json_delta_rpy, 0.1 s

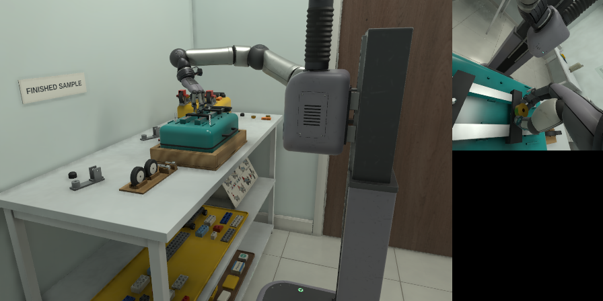R 468 -143 927, 0 0 -100, -82 57 0, 18, tips 12 23 104, 21 54 106, 5 54 105, -9 35 47. Base. Camera -35 922 1153, 33 -89 -31, -94 -35 -1

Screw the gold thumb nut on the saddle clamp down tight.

{"arm": {"rotation": {"roll": 0.2, "pitch": 0.1, "yaw": -11.5}, "grip": 0.04}}
